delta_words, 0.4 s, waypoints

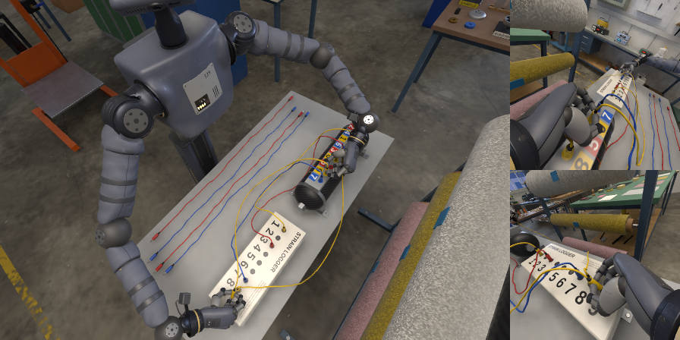R -133 895 92, 27 67 69, 93 0 -36, 1, tips 19 35 107, 19 56 108, 7 45 63, -10 44 56, -22 42 51. L 190 794 471, -81 57 -13, -16 1 99, 0, tips 18 -35 106, 19 -56 109, 7 -45 63, -10 -43 56, -22 -42 51. Base. Camera 978, -6 85 52, 100 8 0

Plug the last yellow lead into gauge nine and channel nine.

R left 1 near 3 tipaway 1 close 1t501521487i505480484m500500500r500499500l500500500 L right 2 down 3 away 1 tipaway 0 close 1t503478485i505521483m500500501r500500500l500500500 B500500500
